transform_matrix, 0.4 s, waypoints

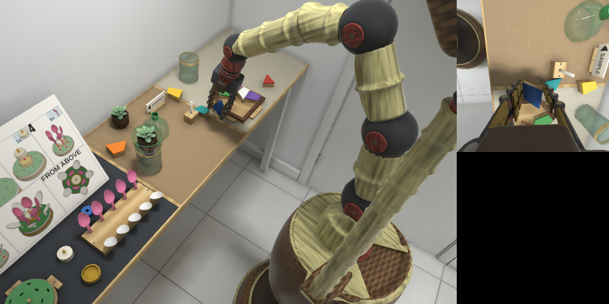R 610 6 82, 19 1 -98, 92 35 18, 45. Camera -65 672 950, 44 -49 -76, -66 -75 10
matrix: -0.346 0.920 0.186 0.610 0.936 0.351 0.007 0.006 -0.059 0.176 -0.983 0.082; gripper: 0.045

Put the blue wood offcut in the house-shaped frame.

matrix: -0.387 0.921 0.037 0.637 0.922 0.387 -0.008 -0.093 -0.021 0.031 -0.999 0.090; gripper: 0.038
